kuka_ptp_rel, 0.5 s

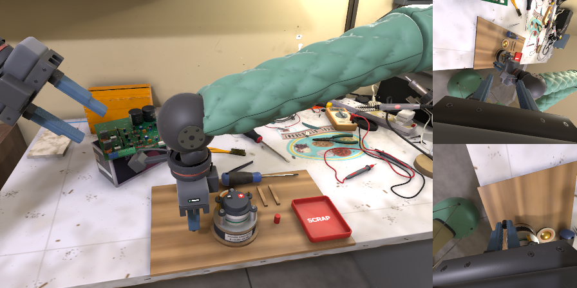R joints 116 37 -115 115 105 -74 4, 679 -92 842, 0 -1 -100, 93 -37 0, 10. L joints 111 38 -100 92 -34 70 26, 774 33 1042, -26 -66 -71, -25 -66 71, 50. Torso joints 452. Camera 342 65 1261, 71 -43 -56, -52 -86 1

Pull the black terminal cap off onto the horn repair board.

R: PTP_REL {A1 -2.63, A2 -0.56, A3 -1.66, A4 0.23, A5 -3.11, A6 2.43, A7 1.16}
R: GRIP(26.2)
L: PTP_REL {A1 0.03, A2 0.03, A3 0.01, A4 0.07, A5 -0.01, A6 -0.02, A7 0.03}
